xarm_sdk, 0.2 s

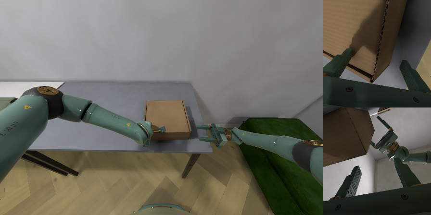R 448 -208 109, 4 100 9, -100 3 9, 66. L 465 74 72, 50 -3 -86, -86 3 -50, 96. Base. Head 0 45. Camera 133 0 618, 71 0 -71, 0 -100 0
right.set_servo_cartesian([448.1, -207.7, 109.4, 47.9, 82.7, 135.9])
right.set_gripper_position(509)
left.set_servo_cartesian([465.3, 74.4, 72.0, -149.8, -0.4, -92.4])
left.set_gripper_position(740)
base.move(0.0, 0.0, 0.0)
head.move(0.0, 45.0)

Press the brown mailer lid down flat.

right.set_servo_cartesian([448.2, -207.7, 109.3, 48.1, 82.7, 136.1])
left.set_servo_cartesian([464.7, 74.3, 71.2, -149.9, -0.5, -92.3])
left.set_gripper_position(739)
base.move(-0.1, 0.0, 0.0)
